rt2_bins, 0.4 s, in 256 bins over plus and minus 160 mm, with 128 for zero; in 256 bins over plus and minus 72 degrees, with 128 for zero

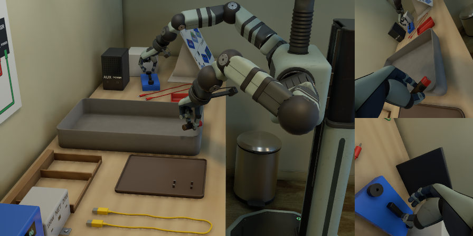R 635 -382 78, 1 -30 -95, 100 5 -1, 25, tips 13 21 104, 20 59 106, 5 58 106, -8 34 55. L 380 267 111, 0 0 -100, -64 77 0, 5, tips 13 -27 104, 13 -52 105, 5 -38 53, -8 -37 47. Base. Camera 290 1391 630, 11 -91 -40, -99 -12 1

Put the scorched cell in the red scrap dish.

0 117 132 136 131 128 128 177 128 128 128 128 128 128 128 128 128 128 128 128 131 111 128 128 128 128 255 128 128 128 128 128 128 128 128 128 128 128 128 128 128 128
